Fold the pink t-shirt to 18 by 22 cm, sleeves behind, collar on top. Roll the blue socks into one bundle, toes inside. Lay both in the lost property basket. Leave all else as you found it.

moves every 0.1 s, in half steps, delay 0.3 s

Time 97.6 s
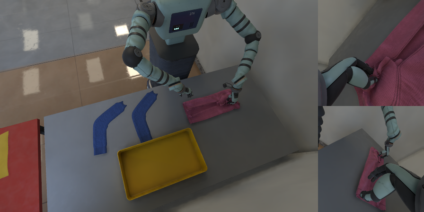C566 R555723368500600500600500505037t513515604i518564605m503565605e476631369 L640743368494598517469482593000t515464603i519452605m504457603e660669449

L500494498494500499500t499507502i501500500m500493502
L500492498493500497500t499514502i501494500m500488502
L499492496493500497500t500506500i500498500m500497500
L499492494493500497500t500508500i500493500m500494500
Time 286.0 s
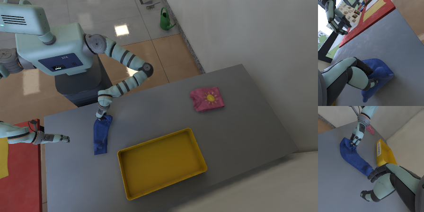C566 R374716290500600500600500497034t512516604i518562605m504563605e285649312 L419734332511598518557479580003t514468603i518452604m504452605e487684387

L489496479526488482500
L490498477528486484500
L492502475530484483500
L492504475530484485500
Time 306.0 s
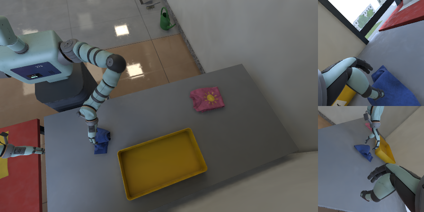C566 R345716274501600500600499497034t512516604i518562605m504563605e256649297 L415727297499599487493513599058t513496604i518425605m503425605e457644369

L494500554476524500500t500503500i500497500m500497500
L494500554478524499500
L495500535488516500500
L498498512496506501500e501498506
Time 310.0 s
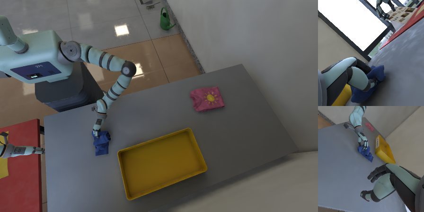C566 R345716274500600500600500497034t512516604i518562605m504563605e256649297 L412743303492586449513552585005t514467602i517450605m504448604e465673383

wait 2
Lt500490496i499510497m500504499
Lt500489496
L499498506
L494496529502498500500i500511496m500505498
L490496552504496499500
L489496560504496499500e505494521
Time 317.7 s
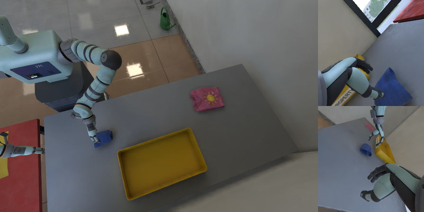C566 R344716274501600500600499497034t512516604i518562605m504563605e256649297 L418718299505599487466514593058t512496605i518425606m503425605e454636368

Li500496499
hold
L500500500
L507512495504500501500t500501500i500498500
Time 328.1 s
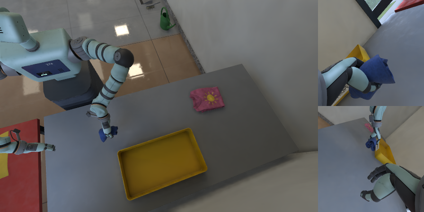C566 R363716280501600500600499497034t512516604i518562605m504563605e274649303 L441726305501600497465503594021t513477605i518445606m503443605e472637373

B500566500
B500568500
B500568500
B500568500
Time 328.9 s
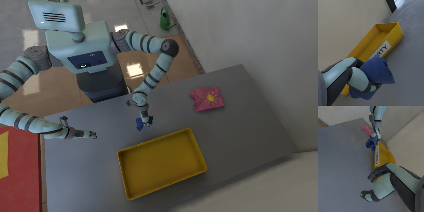C566 R418716297500600500600500497034t512516604i518562605m504563605e329649320 L496726322501600497465503594021t513477605i518445606m503443605e526637390

B501548500
B500541500
B500533500
B500524500
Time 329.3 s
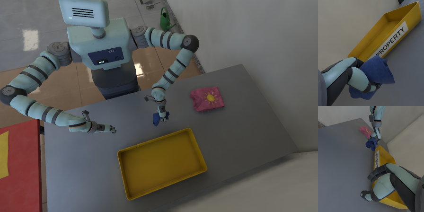C566 R439715304500600500600500497034t512516604i518562605m504563605e347649326 L517726329501600497465503594021t513477605i518445606m503443605e545637396

B500515500
B500507500
hold
hold
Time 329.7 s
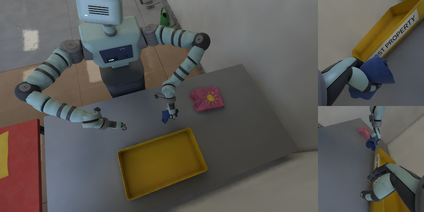C566 R452716308500600500600500497034t512516604i518562605m504563605e362649331 L530726333501600497465503594021t513477605i518445606m503443605e560637401

hold
hold
hold
L503478493498500500500
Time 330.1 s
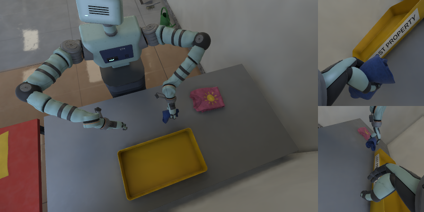C566 R452716308501600500600499497034t512516604i518562605m504563605e363649331 L530726333501600497465503594021t513477605i518445606m503443605e561637402

L505460481496502499500
L506456475496502499500
L508460470496502499500
L511470466496502499500
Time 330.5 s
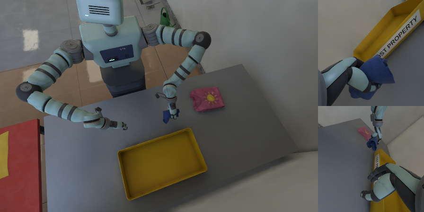C566 R452716308500600500600500497034t512516604i518562605m504563605e363649331 L531722331502600496466505594021t513477605i518445606m503443605e560635403

L512478460494502499500
L515488451
L518494445496500499500e481504467
L520496434495500497500
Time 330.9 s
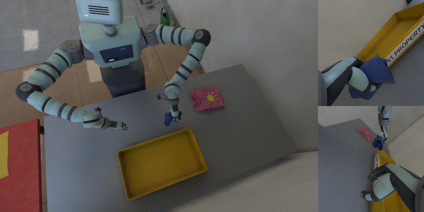C566 R452716308500600500600500497034t512516604i518562605m504563605e363649331 L533715323502600492467508594021t513477605i518445606m503443605e559634402

L521494426495502497500
L523496424496502499500
L525496423494500499500
L524496432
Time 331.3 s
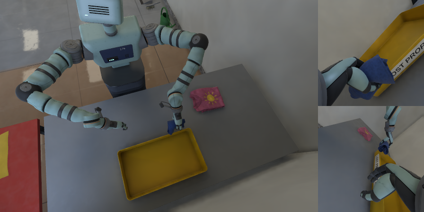C566 R452716308500600500600500497034t512516604i518562605m504563605e363649331 L538715308504599490468510594021t513477605i518445606m503443605e554635394

L519498440496502499500e469526456
L517504451e472528462
L514510457e474534465
L513518464
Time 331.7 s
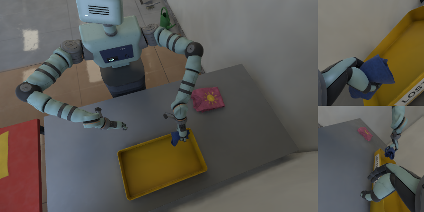C566 R452716308500600500600500497034t512516604i518562605m504563605e363649331 L543715292504599488469513594021t513477605i518445606m503443605e548640385

L512530470500500500500
L509534476
L506534485500498500500
L503532493502498500500
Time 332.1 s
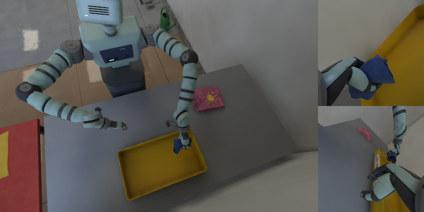C566 R452716308501600500600499497034t512516604i518562605m504563605e363649331 L545720284504599488469513594021t513477605i518445606m503443605e544648379

L500530500502500500500
L499532504
L499534504500500500500
L499536504502500502500
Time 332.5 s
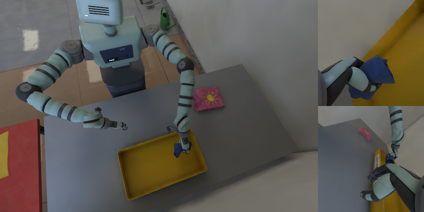C566 R452716308501600500600499497034t512516604i518562605m504563605e363649331 L547728281504599490469511594021t513477605i518445606m503443605e541655375

L499538504
L499540504
L499536504502500500500
L499520504
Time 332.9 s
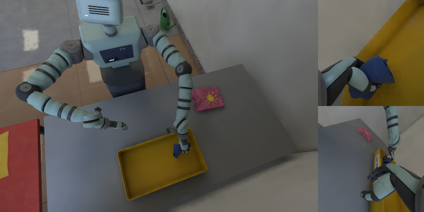C566 R452716308501600500600499497034t512516604i518562605m504563605e363649331 L546737281503600491469510594021t513477605i518445606m503443605e540662374

L499504504
hold
hold
hold
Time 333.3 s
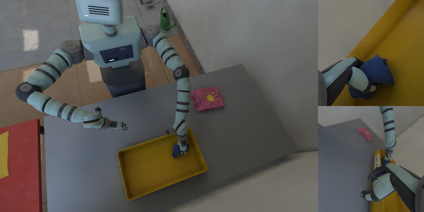C566 R452716308501600500600499497034t512516604i518562605m504563605e363649331 L547742281503600492469509595021t513477605i518445606m503443605e539667373

hold
L499496506
hold
L499496506
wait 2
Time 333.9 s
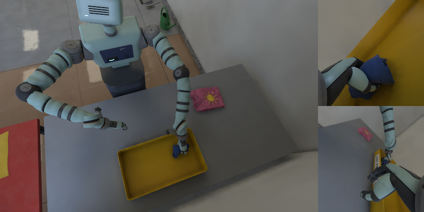C566 R452716308501600500600499497034t512516604i518562605m504563605e363649331 L546742281503600492469509595021t513477605i518445606m503443605e539667373

Lt500499500
Lt500501500i500499500m500499500
Lt500502500i500497500m500498500
Lt500504500i500495500m500497500
hold
Li500497499
Lt500501499
hold
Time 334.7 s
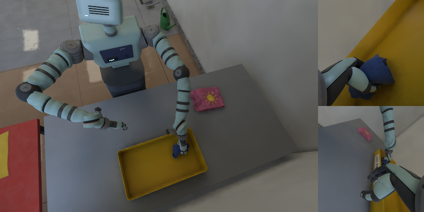C566 R452716308501600500600499497034t512516604i518562605m504563605e363649331 L547742281503600492469509595027t513481605i518441606m503440605e539666373

Lt500503499i500498500m500498500
L499498504t500503500i500498500m500497500
Lt500503500i500497500m500496500
Lt500504500i500495500m500495500
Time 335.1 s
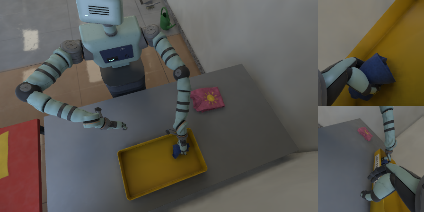C566 R452716308501600500600499497034t512516604i518562605m504563605e363649331 L547742281503600492469509595031t513483604i518439605m503439605e539666373

hold
hold
Lt500503500i500498500m500498500
Lt500504501i500497501m500497500
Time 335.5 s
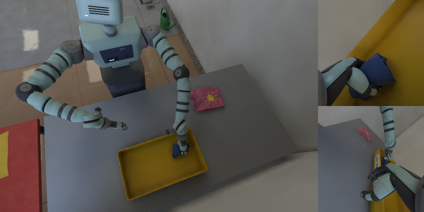C566 R452716308501600500600499497034t512516604i518562605m504563605e363649331 L547742281503600492469509595039t512486604i518435605m503434605e539667373

hold
Li500498500
Lt500502500i500498500m500498500
L499498506t500503500i500497500m500496500
Li500497500
hold
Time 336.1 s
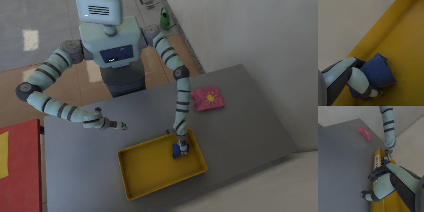C566 R452716308501600500600499497034t512516604i518562605m504563605e363649331 L547742281503600492469509595049t512492605i518430605m503430605e539667373

Lt500503500i500497500m500497500
Lt500504500i500496500m500497500
Lm500497500
hold
Lt500504500i500497500m500497500
Li500497500m500496500
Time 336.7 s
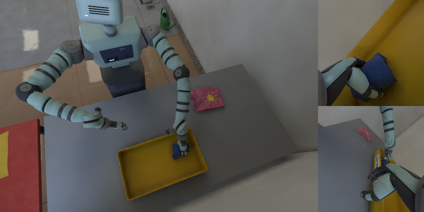C566 R452716308501600500600499497034t512516604i518562605m504563605e363649331 L547743281503600492469509595060t512497605i518424606m503424605e539667373

Lm500497500
hold
Lt500503500i500496500m500497500
Lt500504500m500496500
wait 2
Lt501502500i500498500m500498500
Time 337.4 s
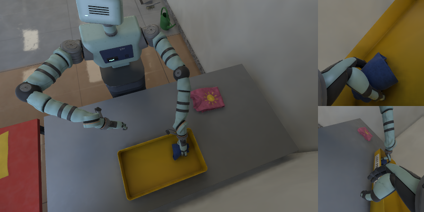C566 R452716308501600500600499497034t512516604i518562605m504563605e363649331 L547743281503600492469509595070t512502605i518419606m503419605e539667373

hold
L499494504t500503499i500497499m500497500
L499492504m500497500
L499490504t500503499i500497499m500497500e493498497
L497490505t500504499i500497499m500496500e495496497
L497486505e498498498
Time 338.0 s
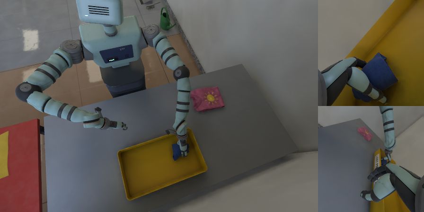C566 R452716308501600500600499497034t512516604i518562605m504563605e363649331 L547742281503600492469509595079t513506604i518415605m503415605e539667373

L499482504498500500500e502496500
L499474506e502484502
L497466509496500499500e507476503
L497452505e507470507
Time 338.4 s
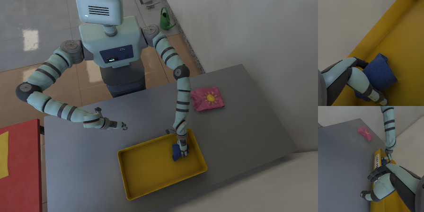C566 R452716308501600500600499497034t512516604i518562605m504563605e363649331 L547740281503600492469509595080t513511603i518412604m503411605e539664373

L497442507498500498500e507466507
L497436507498500498500e510464513
L499430508496500499500e510460511
L499432508e508462511
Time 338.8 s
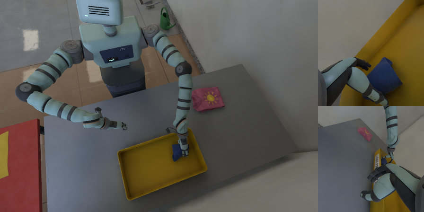C566 R452716308501600500600499497034t512516604i518562605m504563605e363649331 L546733281504599489469511594080t513511603i518411604m503410605e541656375

L497454505498500500500
hold
hold
hold
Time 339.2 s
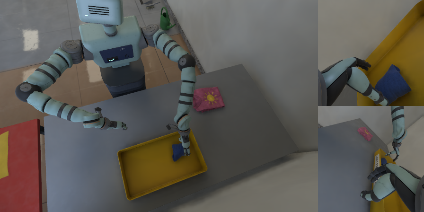C566 R452716308501600500600499497034t512516604i518562605m504563605e363649331 L546719282504599487469514594080t513511603i518411604m503410605e543648378

hold
B499504500
B498511500
B497519500
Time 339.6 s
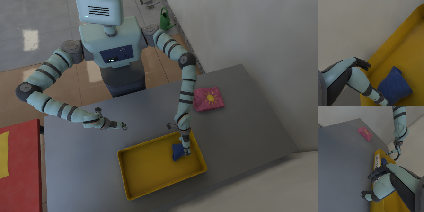C566 R452716308501600500600499497034t512516604i518562605m504563605e363649331 L546718282504599487469514594080t513511603i518411604m503410605e543648378

B495526500
B493533500
B492540500
L501496506 B491547501
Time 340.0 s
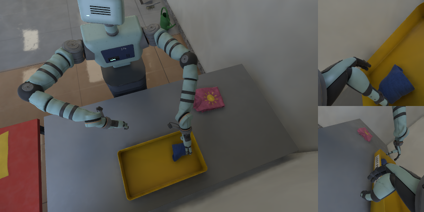C566 R456716311501600500600499497034t512516604i518562605m504563605e370649335 L551718284505599487469514594080t513511603i518411604m503410605e550647382

B490552501
B489557500
B489561500
B488564500
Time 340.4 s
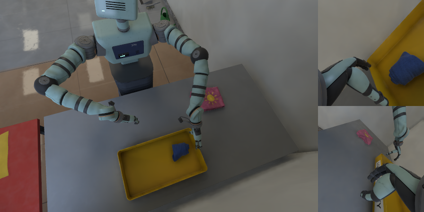C566 R473716320501600500600499498034t512516604i518562605m504563605e388649345 L568718294505599487469514594080t513511603i518411604m503410605e568647392

B487566501
B487568501
B487569500
B487569500
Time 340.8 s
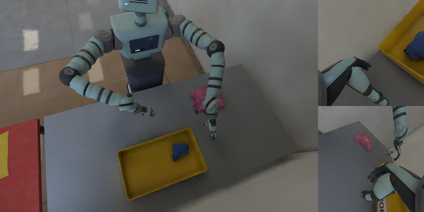C566 R498716334501600500600499498034t512516604i518562605m504563605e413649358 L592718308504599487469514594080t513511603i518411604m503410605e593648406

B487568500
B487566501
B488563501
B489559500
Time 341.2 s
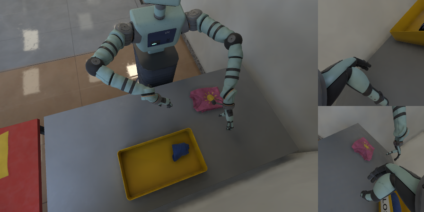C566 R522716347501600500600499498034t512516604i518562605m504563605e433649370 L616718321504599487469514594080t513511603i518411604m503410605e613648417

B489555500
B490550500
B492544500
B493538500
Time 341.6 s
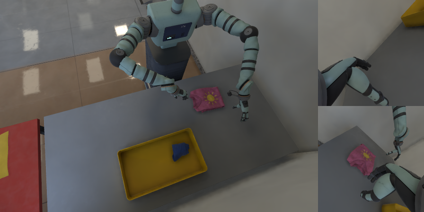C566 R550716362500600500600500498034t512516604i518562605m504563605e463649386 L645718337504599487468514594080t513511603i518411604m503410605e643648434

B494531501
B495524500
B497516500
B498508500
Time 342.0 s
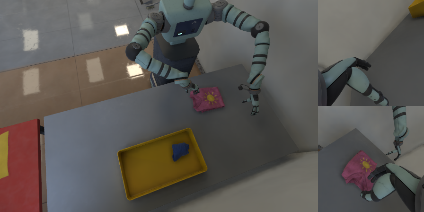C566 R567716372500600500600500498034t512516604i518562605m504563605e479649395 L661718346504599487468514594080t513511603i518411604m503410605e659648443

hold
hold
hold
hold
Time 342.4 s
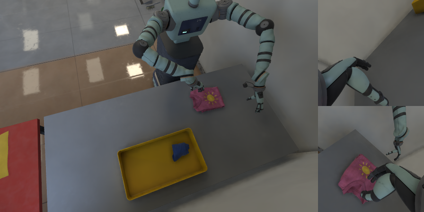C566 R572716375500600500600500498034t512516604i518562605m504563605e483649397 L667718349504599487468514594080t513511603i518411604m503410605e663648445

hold
hold
hold
hold
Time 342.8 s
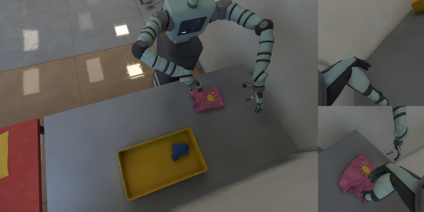C566 R571716375501600500600499498034t512516604i518562605m504563605e483649397 L666718349504599487468514594080t513511603i518411604m503410605e663648445

R503500508497512496500t500499500i500502500m500501500 L468498531496504499500t500498501i500501501m500502500
R510504515496522490500t500497500i500503500m500502500 L440498560494510499500t500497501i500502501m500503500
R511504521494526489500 L432498569494512499500t500496501i499505502m500501500
R512506522494526489500i500503500m500503500 L433500567494512499500t500492502i499508502m500502500
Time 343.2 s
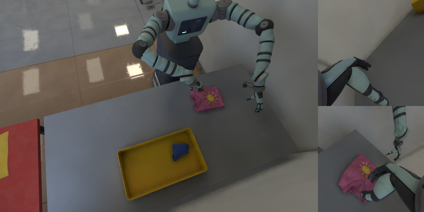C566 R572716375501600500600499498034t512516604i518562605m504563605e483649397 L666718349504599487468514594080t513511603i518411604m503410605e663648445

R511508521496526488500t500498500 L437502562492512499500t500499500i500501500m501500500
R511510519496526490500t501498500i500502500m500503500 L440502558492512499500t500496501i500502500m500503500
R513508516496526488500t501497500i500502500 L441502554494512501500t500500499i500499499
R511508517496526488500i500502500m500502500 L443502551494512501500t500498500m500501500
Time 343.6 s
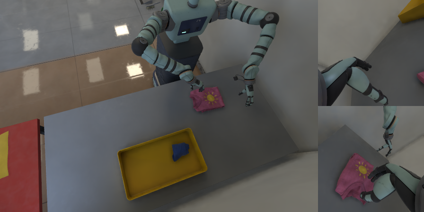C566 R574718378509600495597491477039t512514604i518565605m504565605e483645398 L651718363505598480477521595078t513505605i517417606m503413605e670642454

R509510517496526488500t500497500i500503500m500502500 L449504550494510499500t500494501i500503501m500502500e512508510
R511510517494526489500m500502500 L453504548492510499500t500498500i500503500m500505500e507508505
R513510516494526489500t500497500i500503500m500503500 L456506543492512499500t500497500i500502500m500501500e509516505
R510512515496528488500 L460506541494512499500t500495500i500503500m500501500
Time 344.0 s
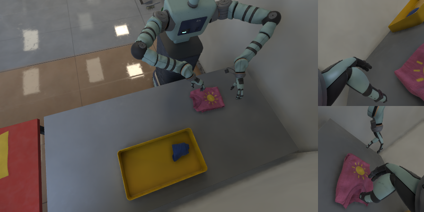C566 R577720381515598490590483459044t513511604i518568605m503568605e480656397 L638720374503597474486526595075t513504605i517417605m503415605e674644457

R510512515496528488500t500497500i500502500m500503500 L463504536494512499500t500499500i500501500m500504500
R511514517494526489500i500502500 L467506533492512499500t500499500m500502500
R511514517492524489500t500497500i500503500m500503500 L468508531492510499500t500502500
R511514517491520491500m500502500 L470512531490508502500t500500499i500499500m500501500
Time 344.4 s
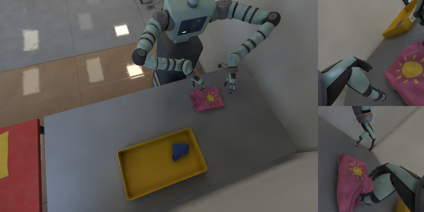C566 R580723384520596483578474443050t513508604i518571605m503571605e482667396 L629721383502595468494532595067t513499605i517421606m503417605e676647459

R510516515489520492500t500497500i500503500m500503500e526548500 L474518528490508502500t500495500i500502500m500502500e503530495
R510516515489520492500 L476522526490508502500t500500499i500500499
R508518515491520491500t500497500i500503500m500503500 L477524524490508500500t500498500i500501500
R508518515491520491500i500502500 L479526521490508500500t500503500
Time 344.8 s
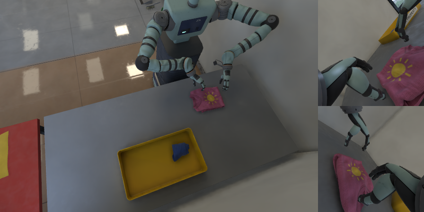C566 R582727387524594474565465432055t513506604i518573605m503573605e487679396 L622724389499592462501538592066t513499605i517421606m503420605e678653459

R510518515489520492500t500497500i500503500m500503500 L483528519490508502500
R508518513489520494500t500497500 L486528516490508502500
R505512509493512497500 L491516509
R501502506498504498500 L497504505498502500500
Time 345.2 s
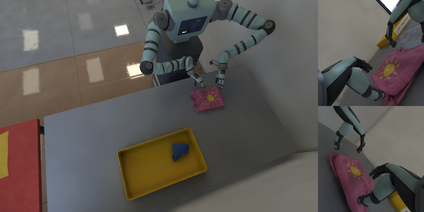C566 R585731389525590463551455426061t513503604i518576605m503576605e493692399 L618730394497589455506545589064t513498605i517422606m503421605e679662459

R498498502
hold
hold
hold
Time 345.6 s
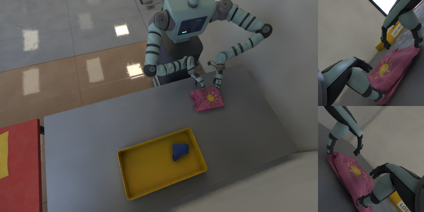C566 R586733391524587458544451425065t513501604i518578605m503578605e495697400 L616733395495587452509549587065t513500605i517422606m503421605e679665459

L500498500
L500498498e495494493
hold
hold
hold
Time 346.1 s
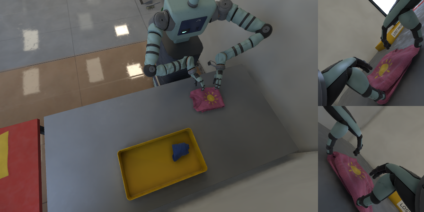C566 R586733391525587458544451425065t513500604i518578605m503578605e495697400 L616733395495587452509548587065t513500605i517422606m503421605e679665459

R500508502500496500500e501490496 L503506506498504500500m500501500
R502518502498492500500 L505518507496508501500t500496500
R504520501498490498500 L507522505496508501500t500499500
R502518502500490498500 L505520505496508501500t500497500m500501500
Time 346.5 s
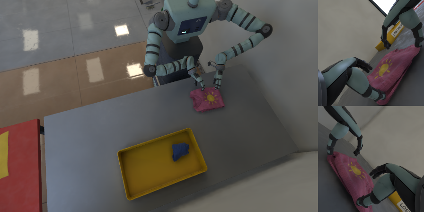C566 R586734391525587458544451425065t513500604i518578605m503578605e495696400 L616733395495587452509549587065t513500605i517422606m503421605e679665459

R502516500498492498500 L503514504494510501500t500493500i500504500m500503500
R502514498498492498500t500501500 L503512504496508501500t500499500i500502500m500502500
R502510498500494500500 L500512502498504500500t500497500i500501500
R502508498t500502500i500499500 L498510498t500502500m500502500
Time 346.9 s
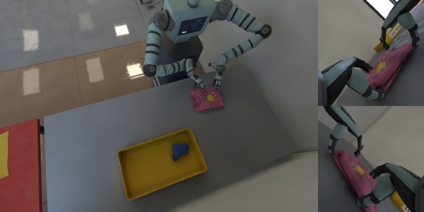C566 R587738390528587459549450429065t513500604i518578605m503578605e494696400 L618738396491586449515551585062t513497605i517422606m503422605e680669461

R503506495502500502500t500501500m500499500 L497506496t500499500m500501500
R503504495t500504500i500497500m500497500 L497504496t500494500i500503500m500502500
R503506495500500498500t500504500m500499500 L499504496t500487499i500507500m500504499
R503506493497500496500t501510500i499494500m500497500 L499504494t501487499i500508500m500505500
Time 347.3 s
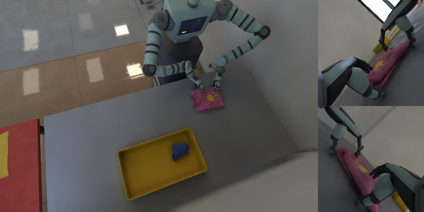C566 R587741390530586459551450430064t513501604i518578605m503578605e494696400 L618741396489585448517553583058t513494605i517424606m503424605e680671461

R503506493495500497500t501515500i499489500m500494500e508500499 L499502494498500500500t501483497i500512499m500508499
R505504493t501521497i499485499m500491499e508500499 L497500496t501485497i500512498m500509499
R504500497496500499500t501518497i500486499m500490499e504502499 L498498498498500500500t499510501i500499500m500501501
Rt499491500i501504500m500498500 Lt499515502m500498501
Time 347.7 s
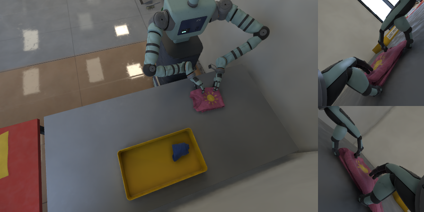C566 R588742389530586460551450430052t513510604i518573605m503576605e495695400 L618742394489585448517553583040t513483604i517431606m503429605e679672461

hold
Rt499484502m500503501
Lt500506500
Rt500494500 Lt500506500
